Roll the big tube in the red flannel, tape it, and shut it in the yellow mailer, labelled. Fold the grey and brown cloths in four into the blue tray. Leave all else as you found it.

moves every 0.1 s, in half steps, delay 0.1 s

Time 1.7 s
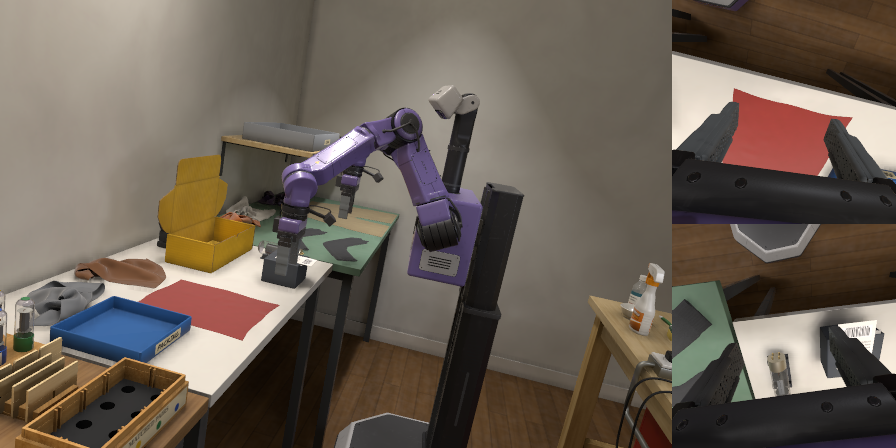C513 R521593672500600500482500402093e556531748 L485611567500600500482500402094e545515610

hold
R491502505
R474508512500502500496
R451516525
R427524536500504500495
R409530546
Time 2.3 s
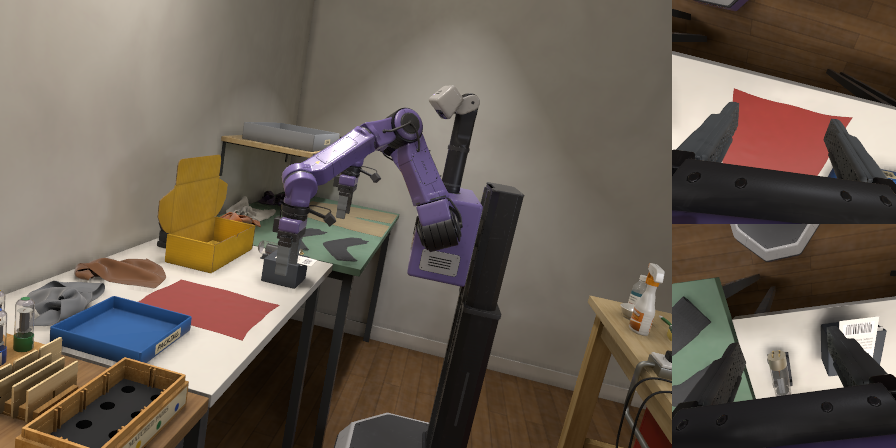C513 R518593673500600500482500402089e555531748 L485611567500600500482500402094e545515610

R400532549500504500497
R396532552501504502500
R394532552501504502497
R394532552501504502500
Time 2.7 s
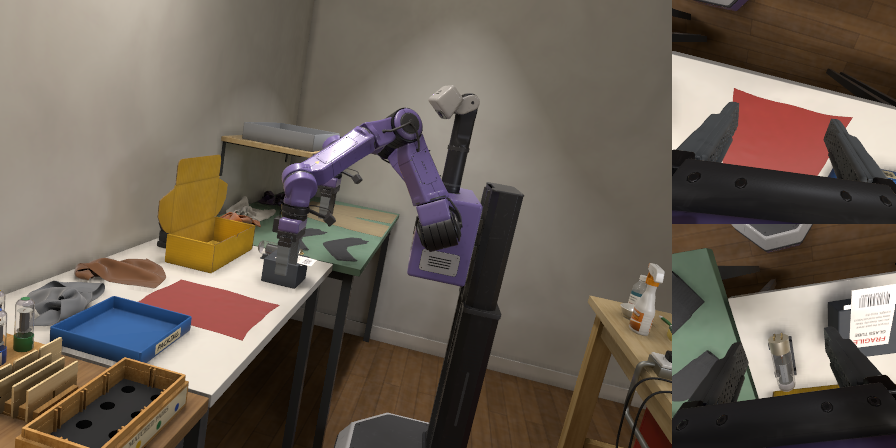C513 R504598680501600500480500402084e552535748 L485611567500600500482500402094e545515610

R394534550501504502500
R405532547501504502500
R420526538501504502500
R443518527
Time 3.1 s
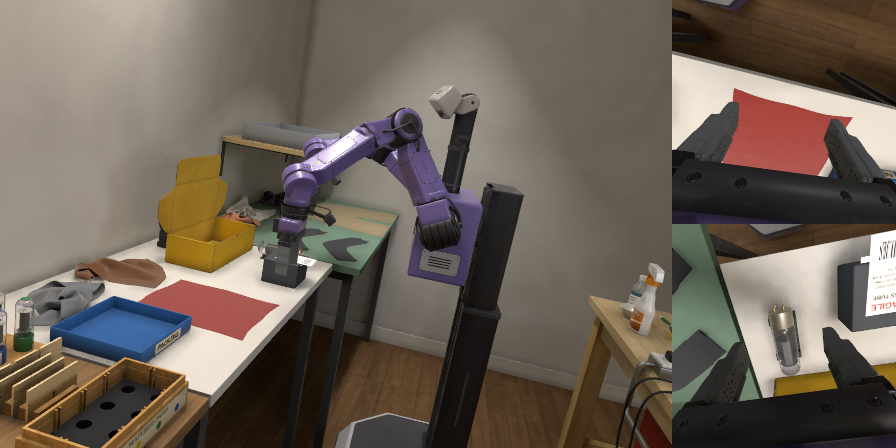C513 R488603688501600500478500402081e547540746 L485611567500600500482500402094e545515610

hold
hold
hold
hold
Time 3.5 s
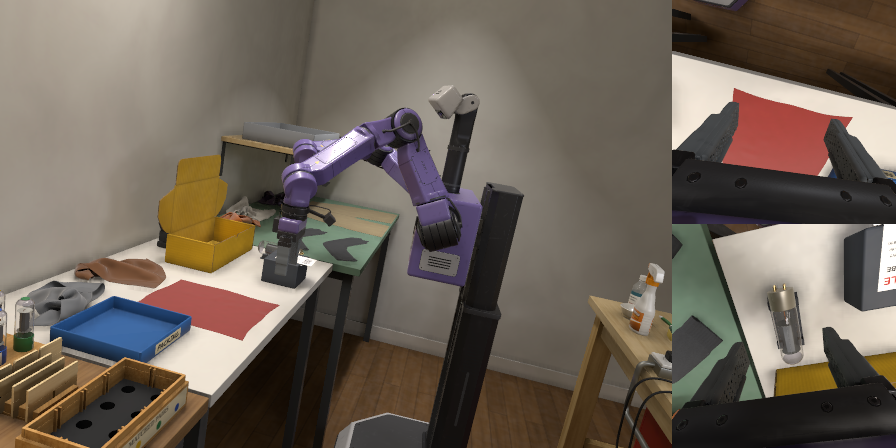C513 R481605691500600500477500403081e545542745 L485611567500600500482500402094e545515610

R499498502
R496496516502500506500
R492490536502500514500
R487484562505498524500
R481478585507496531500
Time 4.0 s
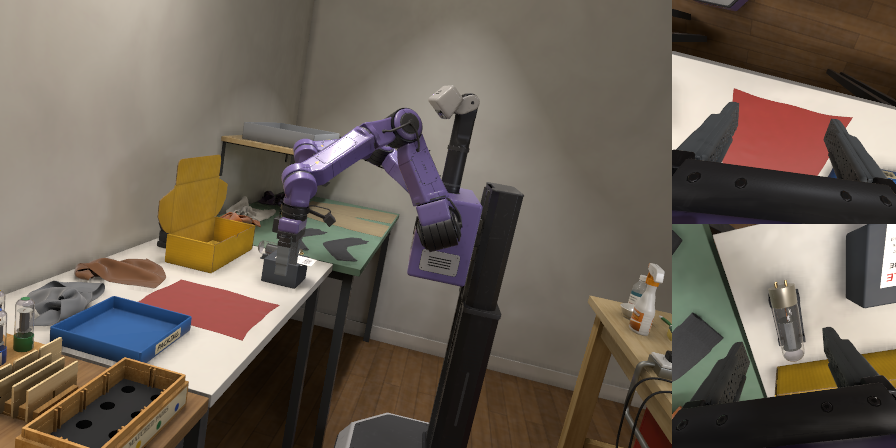C513 R480605693498600501477500403081e546541746 L485611567500600500482500402094e545515610

R480474600507496538500
R477472607508496539500
R477470607508496541500
R477470607510496541500
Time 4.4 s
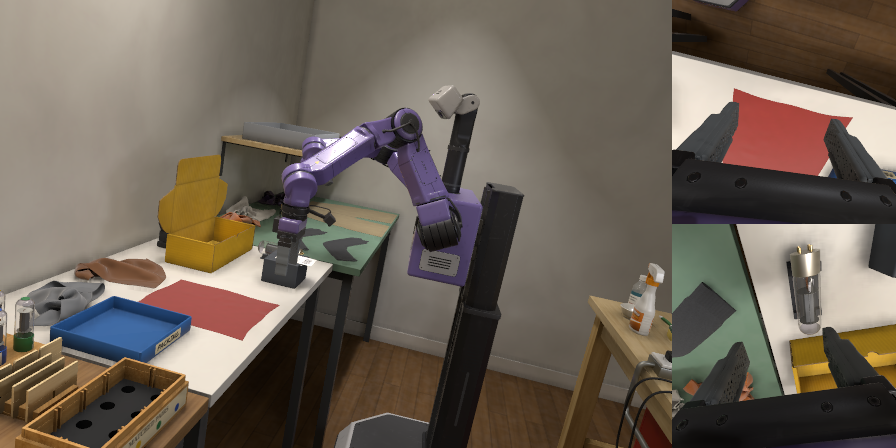C513 R477602707480598504479499402081e554540757 L485611567500600500482500402094e545515610

R477470607510496541500
R477470605509496539500
R479474592508496535500
R484478574506496527500
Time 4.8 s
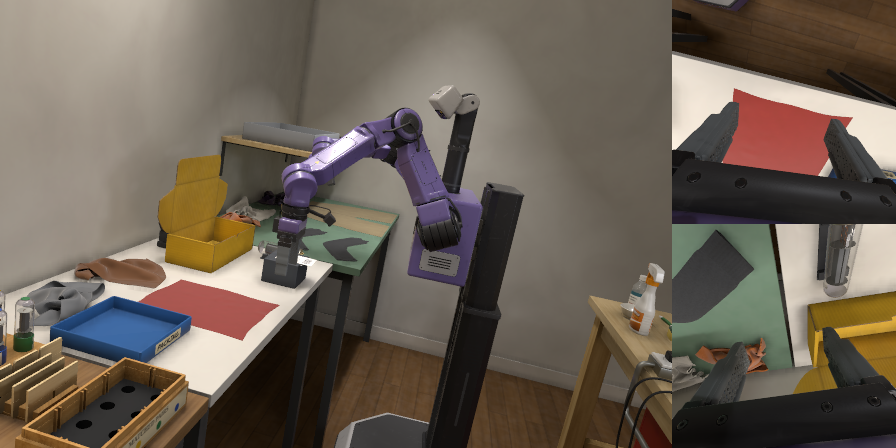C513 R474597723459591507481499402081e565541767 L485611567500600500482500402094e545515610

R491486547505498517500
hold
hold
hold
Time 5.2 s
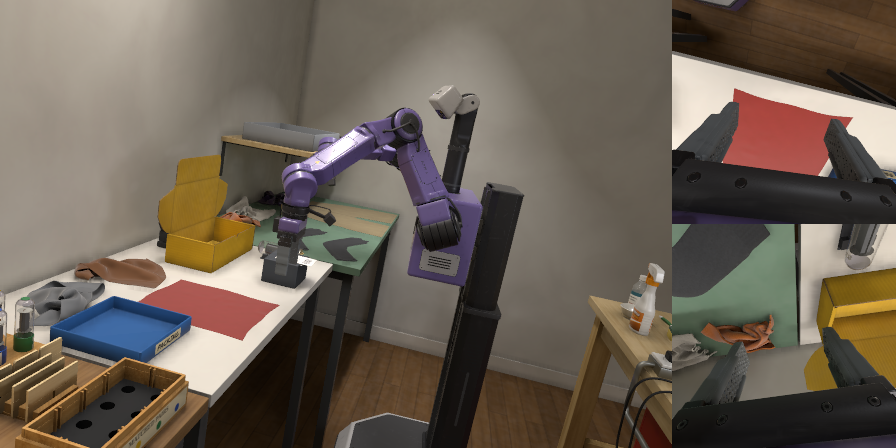C513 R472594733448585509483500402081e571543773 L485611568500600500482500402094e545515610

hold
hold
R504492505502506499500
R509480510504514499500
R516466518509524495500
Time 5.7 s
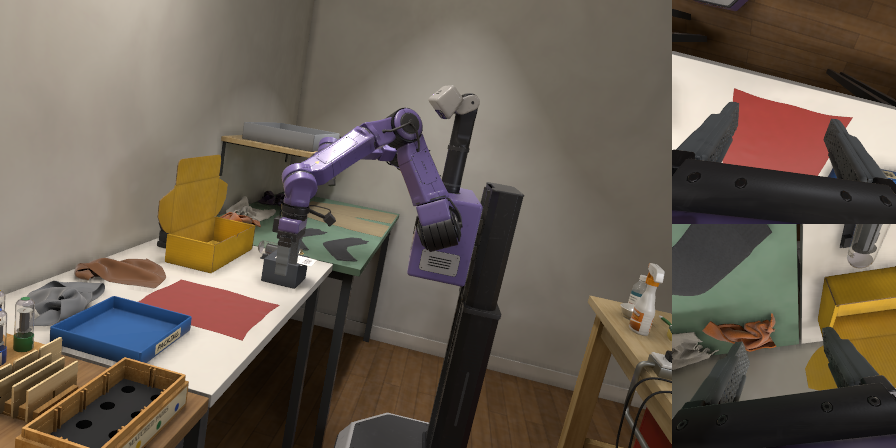C513 R472594733448585510482501402081e571543773 L485611568500600500482500402094e545515610

R522452525513534494500
R526446530514540492500
R528442531516542491500
R531440528515544494500
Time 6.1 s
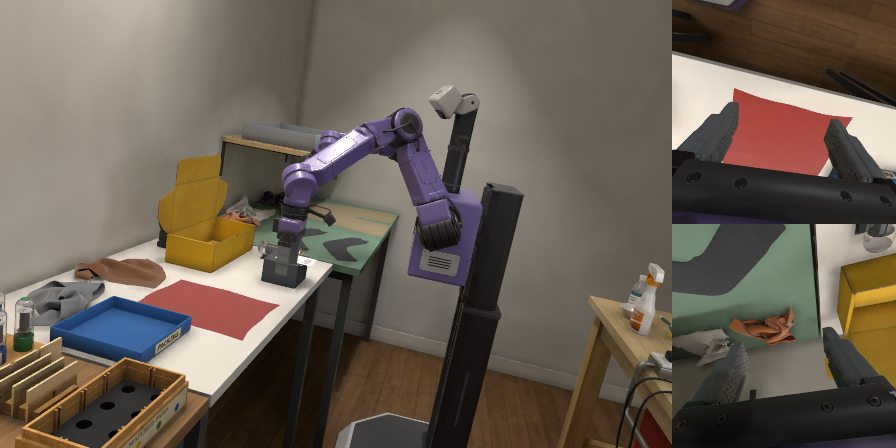C513 R475587737454585524465507406081e571538770 L485611567500600500482500402094e545515610

R534436523513544496500
R537436518512546499500
R538434516513546500500
R540434515513546500500
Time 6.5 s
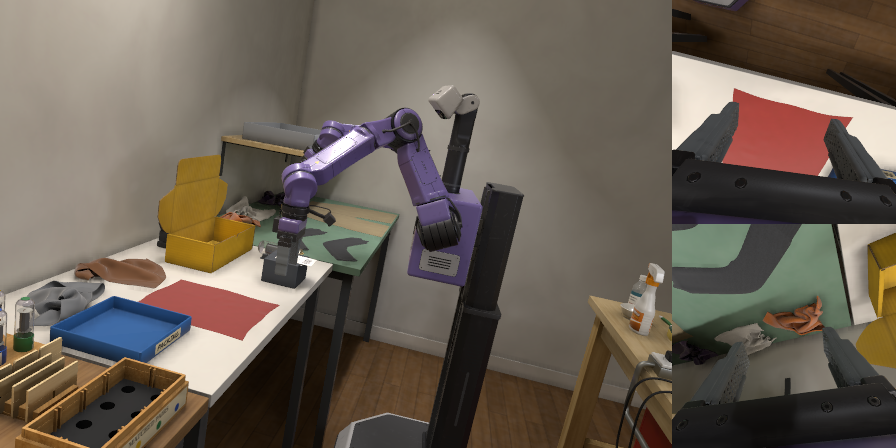C513 R480578740463584539445514418081e572531764 L485611567500600500482500402094e545515610

R539432513511546501500
R543434510509546503500
R545436503508546506500
R548438498507544508500
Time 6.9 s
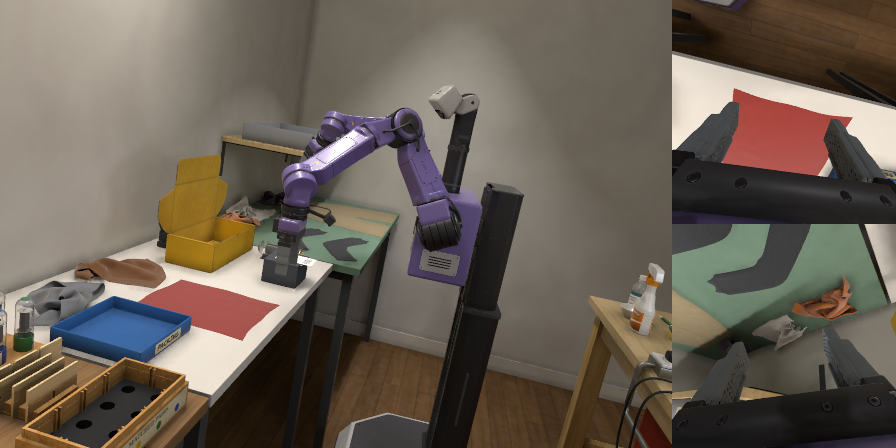C513 R486567742473581552427518434081e573524757 L485611567500600500482500402094e545515610

R548438494507544508500
R548438492507544508500
R550438492507546508500
R549442488505546511500
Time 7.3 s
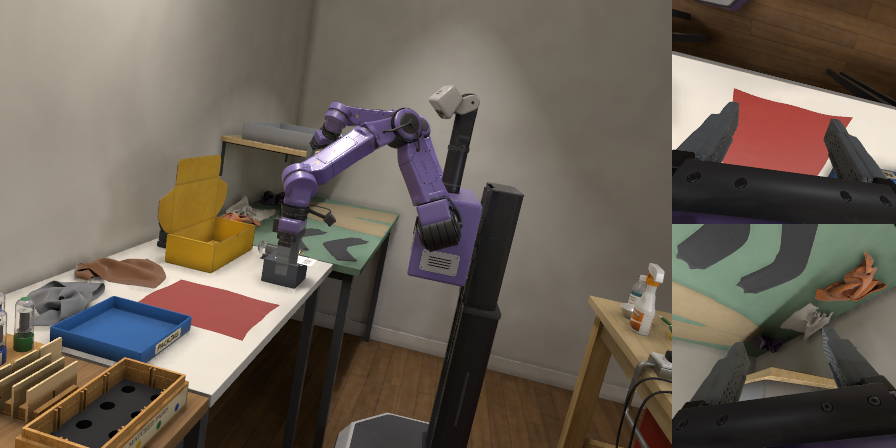C513 R493558742482578560413516454081e576518750 L485611567500600500482500402094e545515610

R549444483504546513500
R550448477502544514500
R549448475501544516500
R550450473501542516500
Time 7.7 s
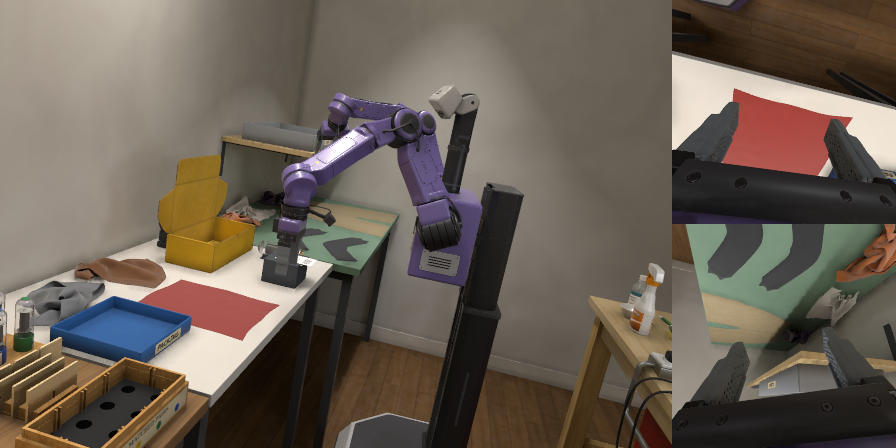C513 R501549739492576564403510476081e579513743 L485611567500600500482500402094e545515610

R548452473501542516500
R543458475500536515500
R534466480501530510500
R521480487500520506500
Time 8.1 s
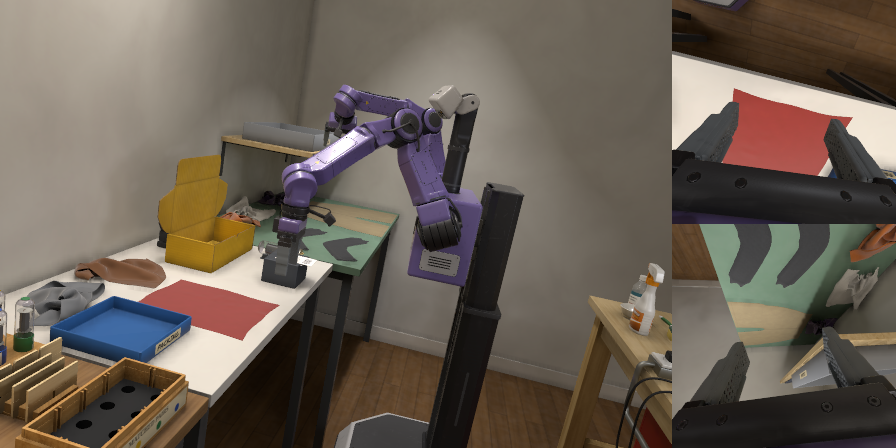C513 R508542735499576565400501497081e583510737 L485611567500600500482500402094e545515610

hold
R504496499
hold
hold
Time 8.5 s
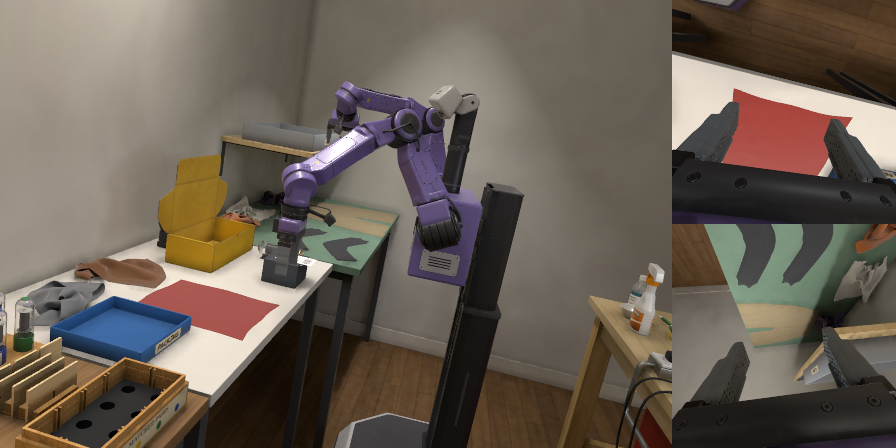C513 R510540734502576565400499504081e584508734 L485611567500600500482500402094e545515610

hold
R494504495498492499500
R488508489495484497500
R480516481492474494500
R472520475489464493500
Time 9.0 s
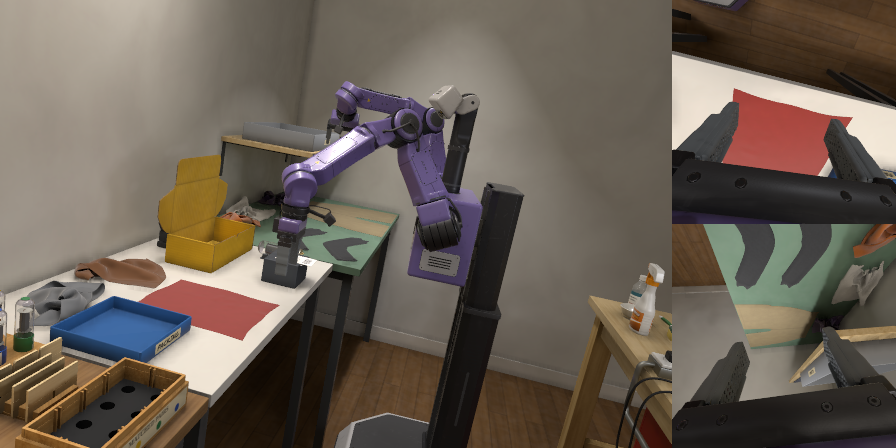C513 R509541733500577564400500500081e584509734 L485611567500600500482500402094e545515610

R469524472487460491500
R466526468487456491500
R466526468485456492500
R465526467485454490500
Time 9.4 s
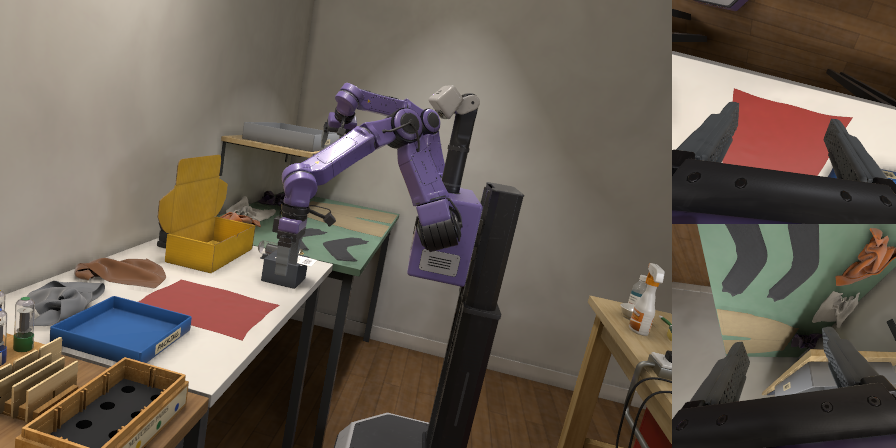C513 R504544729491581559402504479081e582510738 L485611567500600500482500402094e545515610

R465526467485454490500
R465526467485454490500
R465526467485454492500
R465526467485454492500
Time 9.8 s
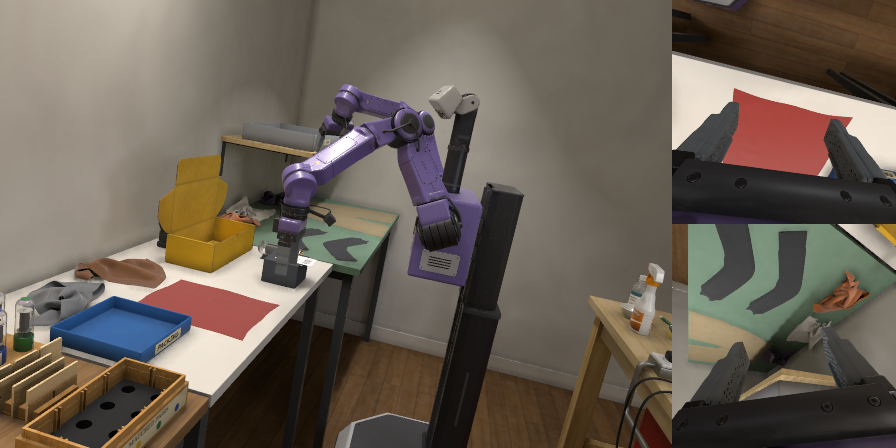C513 R499548724482586549411507456081e578513743 L485611567500600500482500402094e545515610

R467526466485454492500
R467526466485456492500
R469526465485456490500
R469524465485456490500
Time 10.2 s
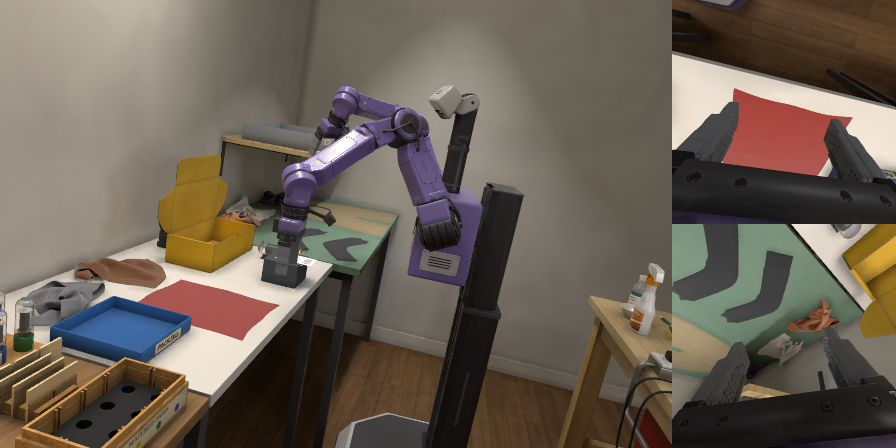C513 R494552719476590537424506435081e575517747 L485611567500600500482500402094e545515610

R469524465485454490500
R469524465485454492500
R469526465485454492500
R469524465487456491500
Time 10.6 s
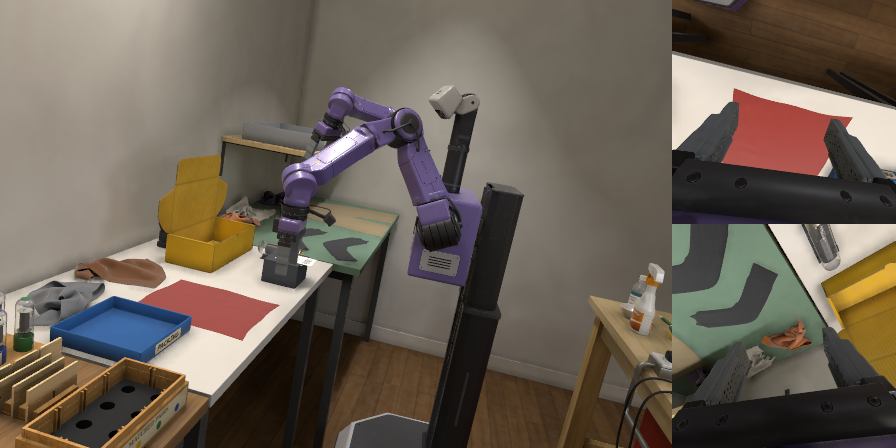C513 R489556713474594523442504418081e570520749 L485611567500600500482500402094e545515610

R474522470488462493500
R481518477490470495500
R487510485493480496500
hold
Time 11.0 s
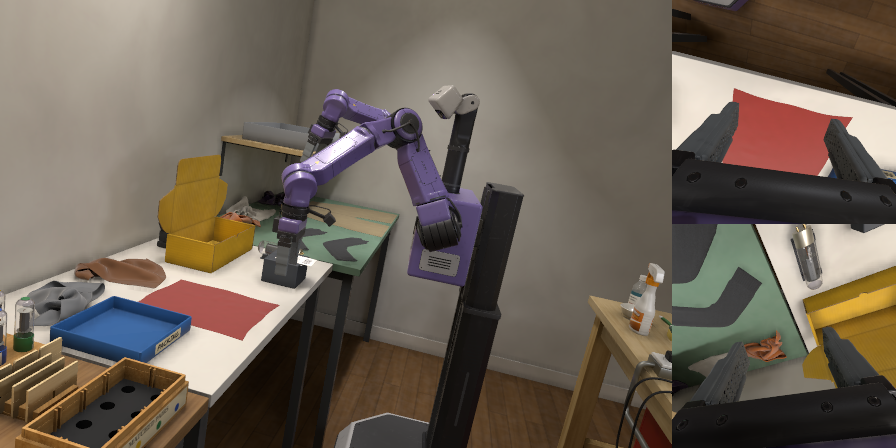C513 R485560708474596512461500408081e566524751 L485611567500600500482500402094e545515610

hold
hold
hold
R496520495499500498500
R493542490499498496497
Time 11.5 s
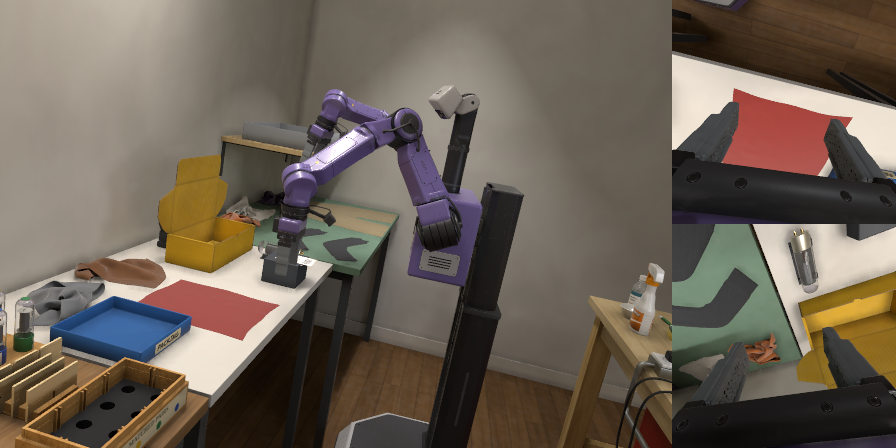C513 R484560708475596510463500407081e565524751 L485611567500600500482500402094e545515610

R486578481497494490500
R480602475496492487500
R476620469495492485500
R476628468495492485500
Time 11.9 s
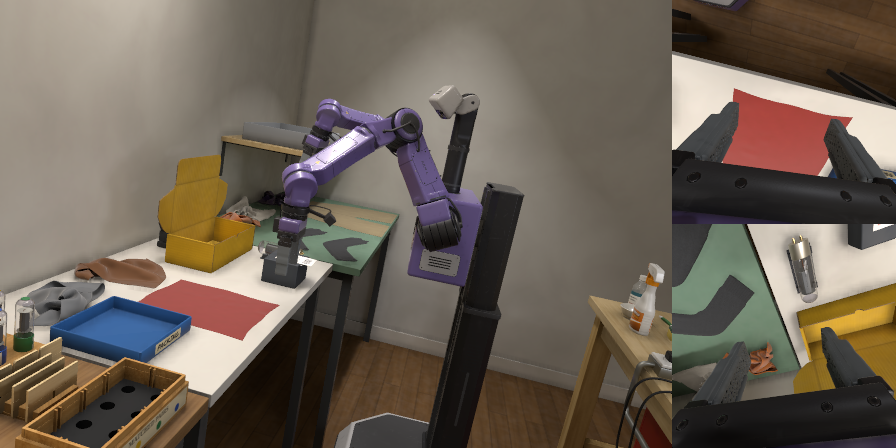C513 R482571705479597508465501406078e561527751 L485611567500600500482500402094e545515610

R476630468495492485500
R476630468493490483500
R476630468493490483500
R476630468493490483497
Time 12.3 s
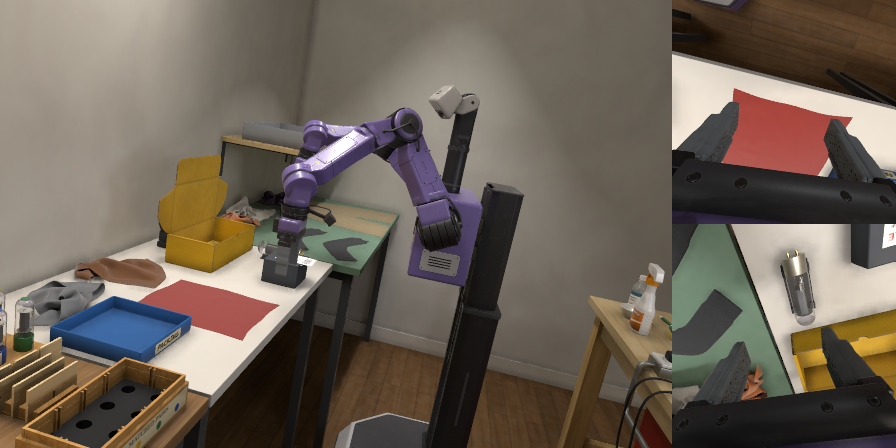C513 R478593700489599504470501405078e551537749 L485611567500600500482500402094e545515610

R476630468494490485497
R478628469494492485500
R479630473494492487500
R483628478497494488500
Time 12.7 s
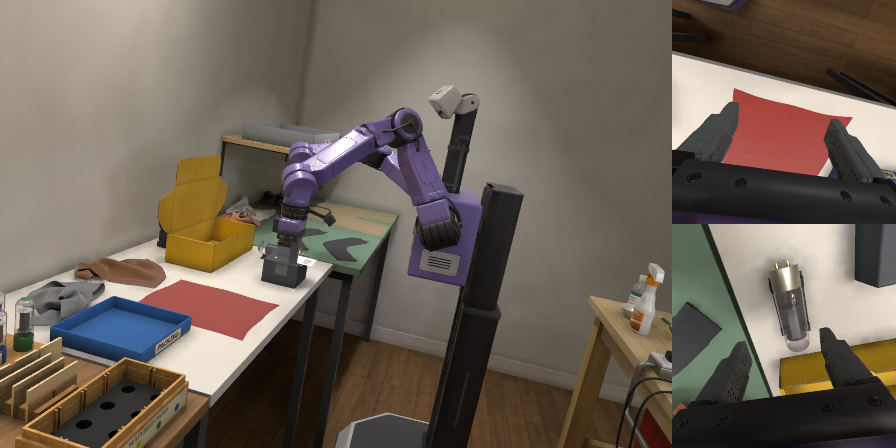C513 R475611695496600501474500403075e544544746 L485611567500600500482500402094e545515610

R487612485
R493590492
R497558497
hold
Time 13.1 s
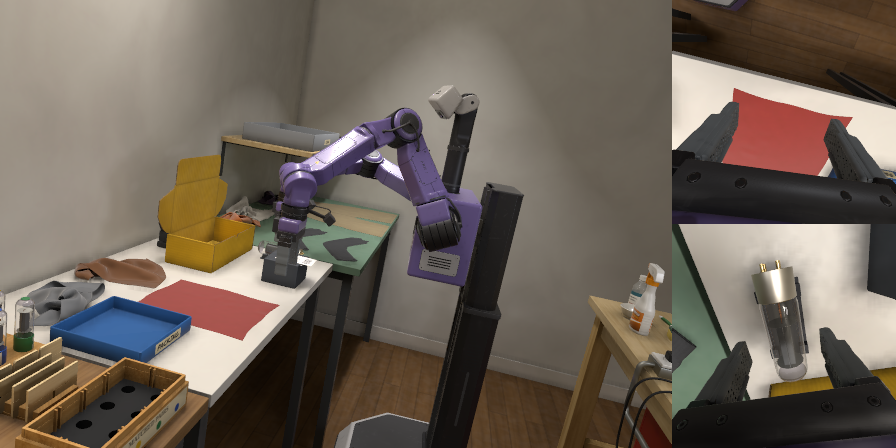C513 R473628693501600500476501403075e538554742 L484611567500600500482500402094e545515610

hold
hold
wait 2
R500506500
R500516500
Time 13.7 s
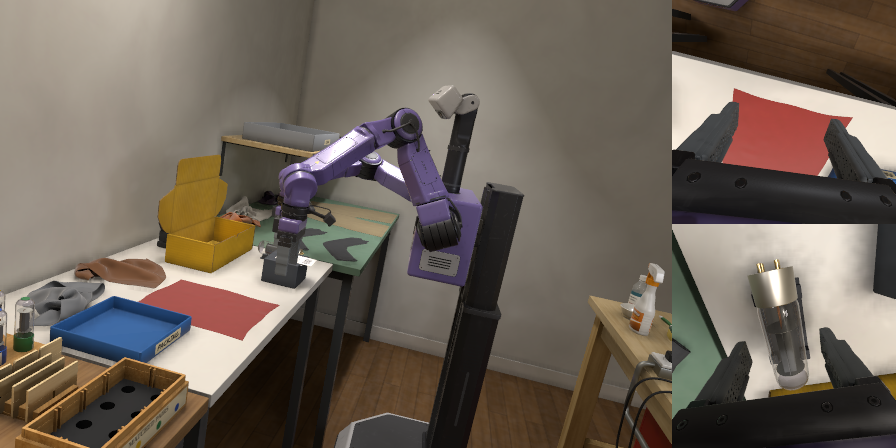C513 R473630693500600500476500403075e538556743 L485611567500600500482500402094e545515610

R500530500
R500540500
R500548500
R500550500
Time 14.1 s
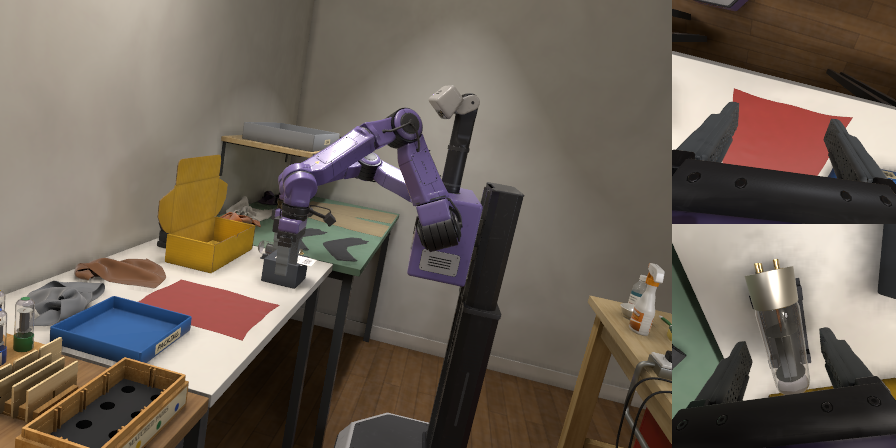C513 R473634693500600500476500403075e537558742 L485611567500600500482500402094e545515610

R500544500
R500534500
R500522500
hold
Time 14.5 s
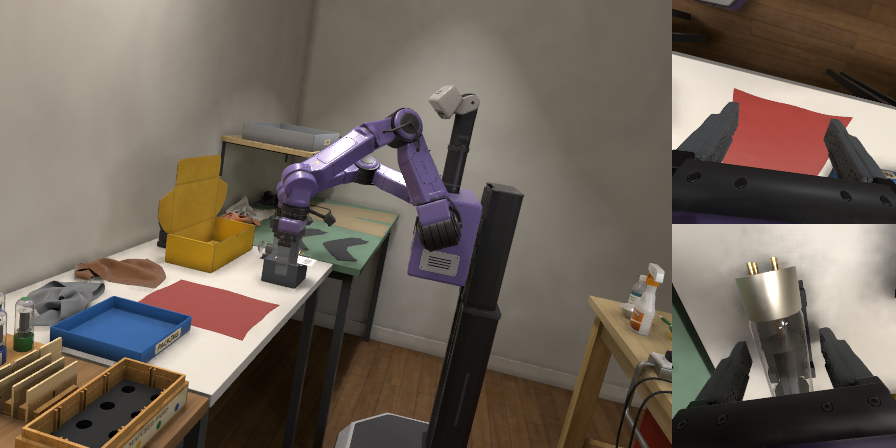C513 R473641693500600500476500403075e536562742 L485611567500600500482500402094e545515610

hold
hold
R502500499
hold
R502500499500500500496
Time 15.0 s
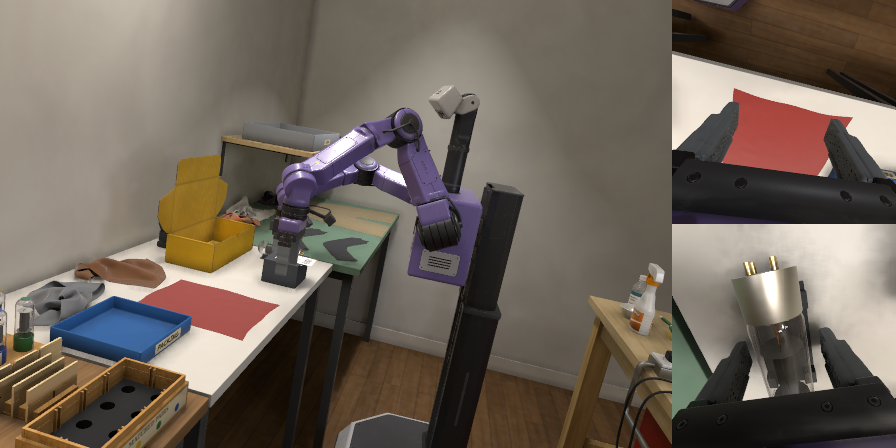C513 R473642693500600500476500403075e536562742 L485611567500600500482500402094e545515610

hold
R500500500500500500496
hold
R500500500500500500496
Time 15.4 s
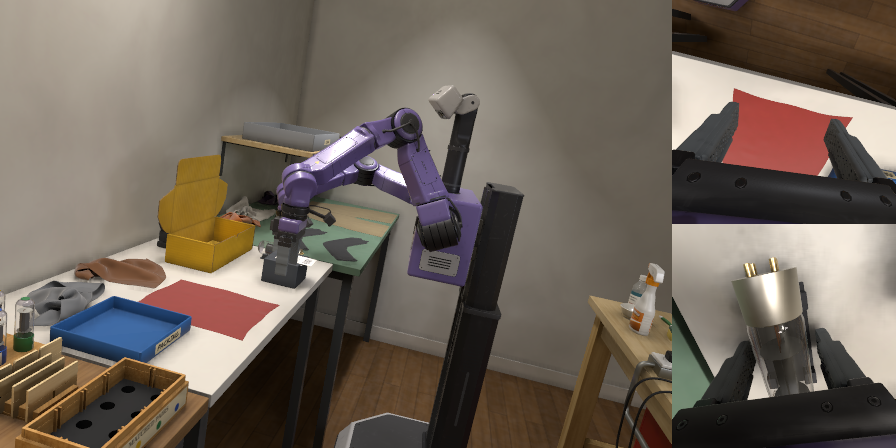C513 R473642693500600500476500403067e536562742 L485611567500600500482500402094e545515610

hold
R500500500500500500496
hold
R500498500500500500496
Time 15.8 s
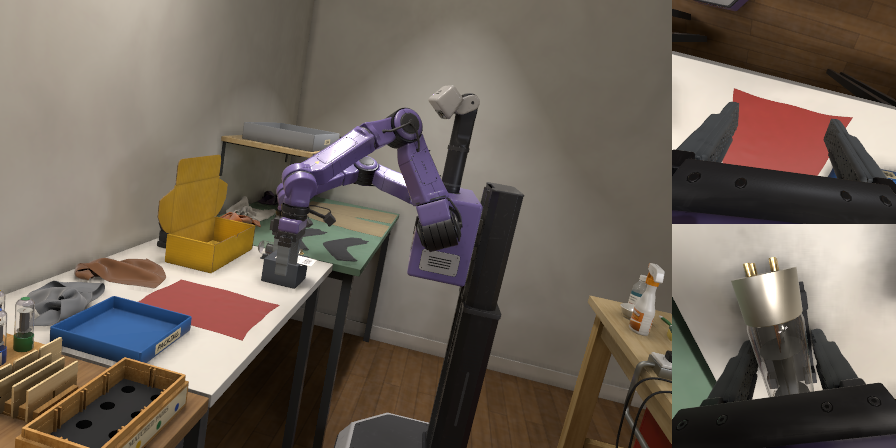C513 R473642693500600500476500403059e536562742 L485611567500600500482500402094e545515610

hold
R500498500500500500496
hold
R500500500500500500496
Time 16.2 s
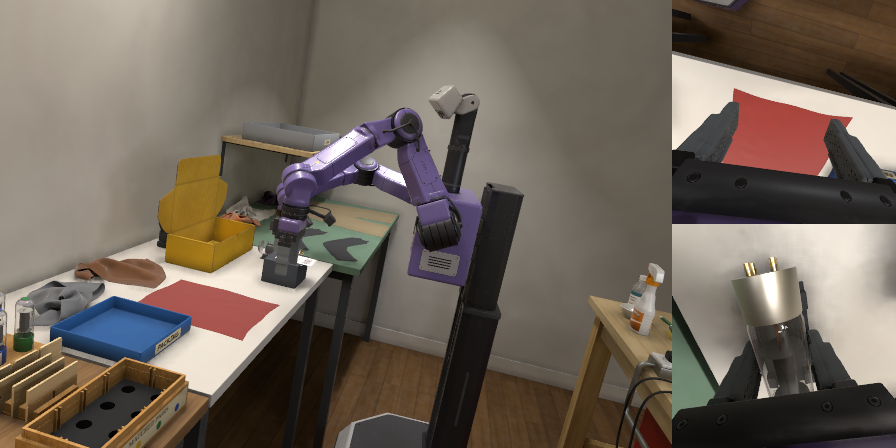C513 R473642693500600500476500403051e536562742 L485611567500600500482500402094e545515610

hold
R500500500500500500496
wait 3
R500488500500500500496
R500476500
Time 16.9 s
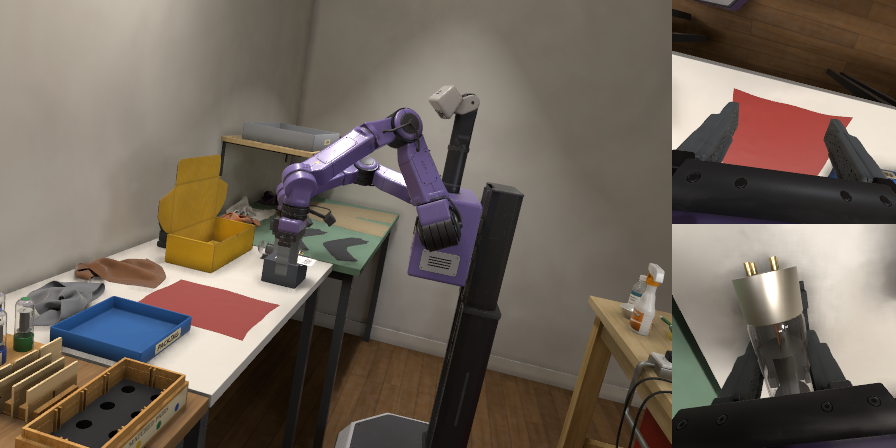C513 R473642693500600500476500403045e536562742 L485611567500600500482500402094e545515610

R500454500
R502436499
R507424496
R512422490
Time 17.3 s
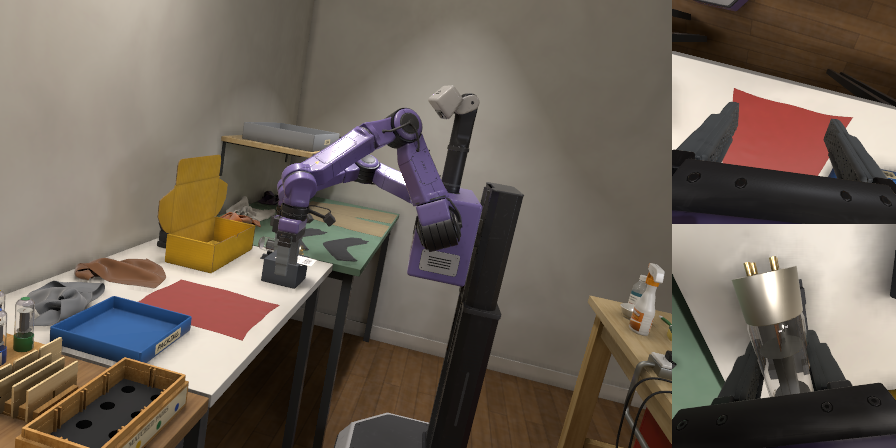C513 R473637693500600500476500403045e537559742 L485611567500600500482500402094e545515610

R517422487
R518424484
R520424484
R518424484
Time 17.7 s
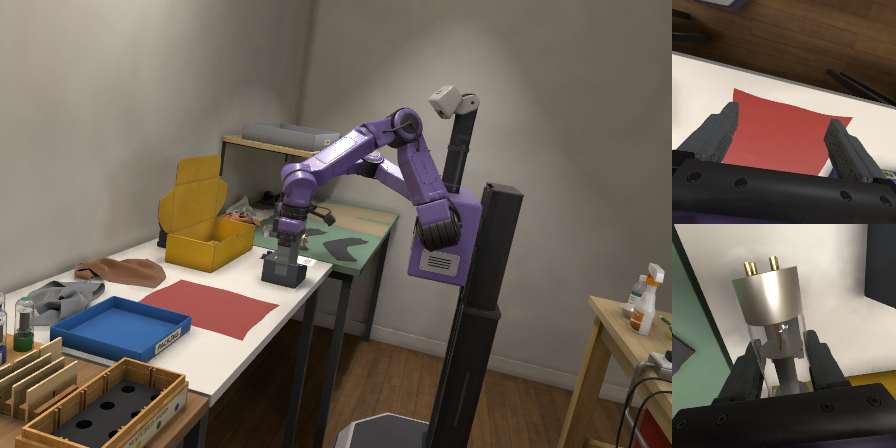C513 R475625691500600500476500403045e539553743 L485611567500600500482500402094e545515610

R516434485
R513448488
R510466491
R505482496
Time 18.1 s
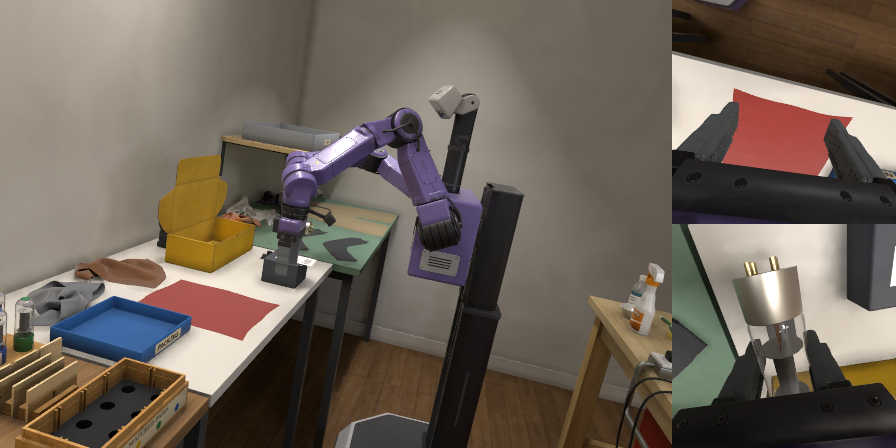C513 R477615689500600500476500403045e541548743 L485611567500600500482500402094e545515610

hold
hold
hold
R500494500 L500494500
R500480500e501484502 L500482500e500482500
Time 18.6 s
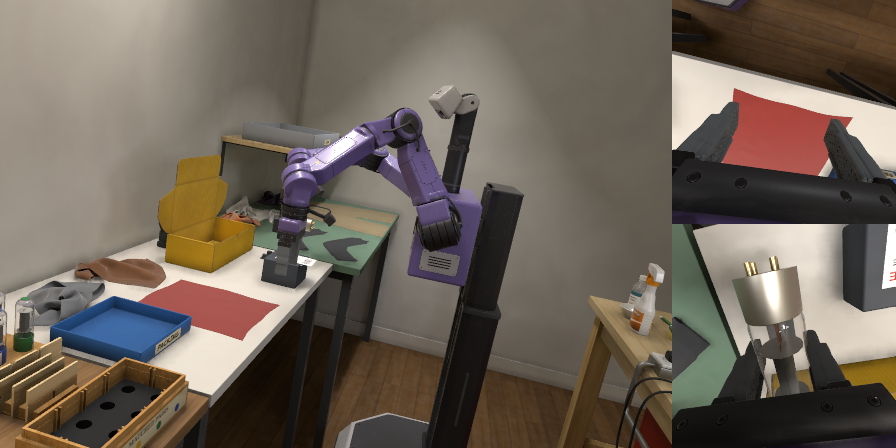C513 R478613689500600500476500403045e541547742 L485611567500600500482500402094e545515610

R500462500e501466502 L500462500e500464500
R500444500e501448502 L502446499e500448500
R502438499e501442502 L502438499e502440499
R502440499e501442502 L502442499e500440500
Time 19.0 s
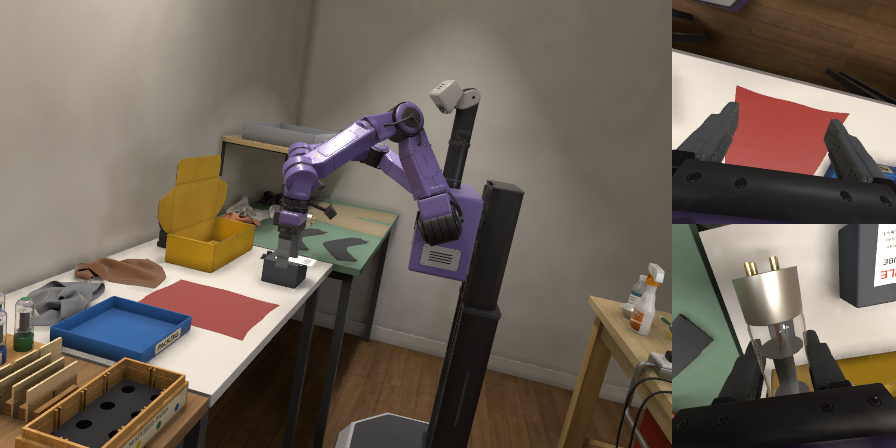C513 R478607689500600500476500403045e541543742 L485605567500600500482500402094e545511610

R502454499e501452502 L500454500e498450499
hold
hold
hold
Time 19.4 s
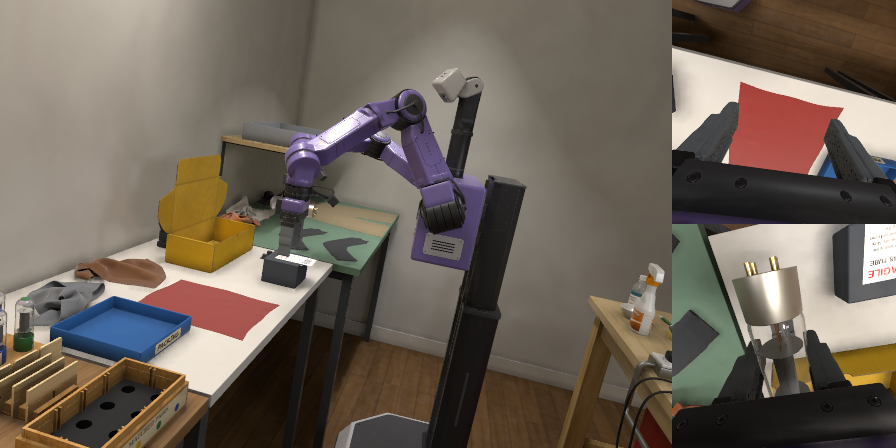C513 R478601688500600500476500403045e541535743 L485599567500600500482500402094e544503610

hold
R500496500
hold
hold
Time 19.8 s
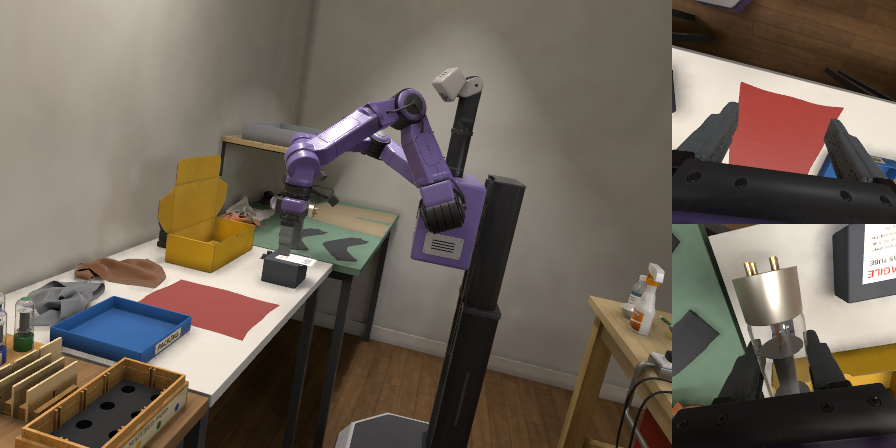C513 R478600689500600500476500403045e541535743 L485598567500600500482500402094e545503610

B500500501
B500500506
B501500514
B502500523
L501500498 B502500531
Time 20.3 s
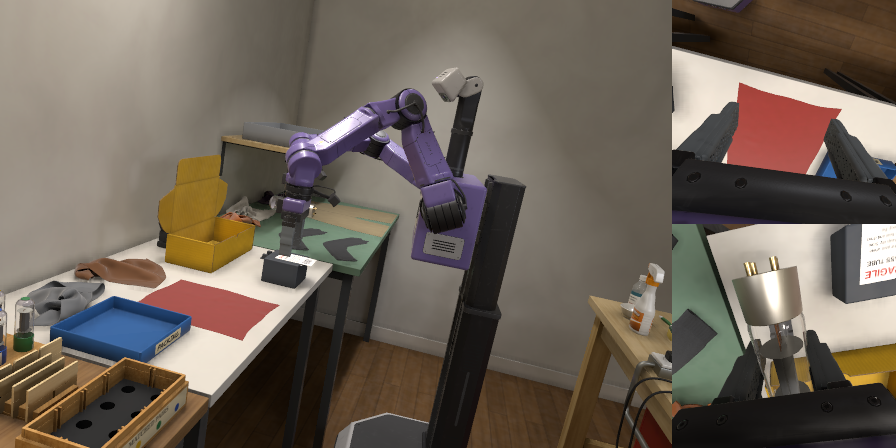C513 R477600687500600500478500402045e540535742 L486598566500600500484500401094e545503609

R499500496 B502500539
L503500497 B503500547
B504500555
B504500561
